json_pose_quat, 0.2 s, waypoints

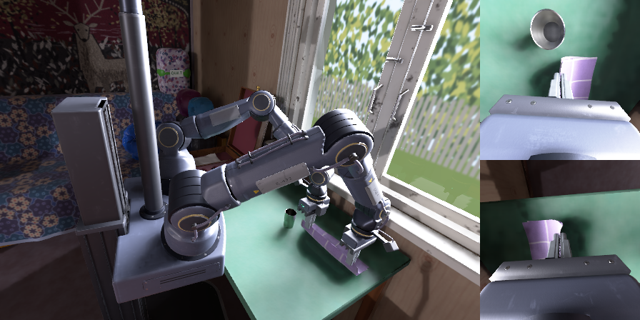R 547 -274 59, 0 0 -100, -98 -18 0, 2. L 513 -91 60, 0 1 -100, 98 18 0, 2. Base. Camera -11 -650 669, 33 83 -45, 94 -34 6
{"right": {"position": [0.547, -0.274, 0.059], "rotation": [0.000, 0.768, -0.641, 0.001], "gripper": 0.002}, "left": {"position": [0.513, -0.091, 0.060], "rotation": [0.002, -0.639, -0.769, -0.003], "gripper": 0.002}, "base": [0.000, 0.000, 0.000]}

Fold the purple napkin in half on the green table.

{"right": {"position": [0.535, -0.276, 0.049], "rotation": [0.001, 0.767, -0.641, 0.000], "gripper": 0.000}, "left": {"position": [0.501, -0.093, 0.049], "gripper": 0.000}}
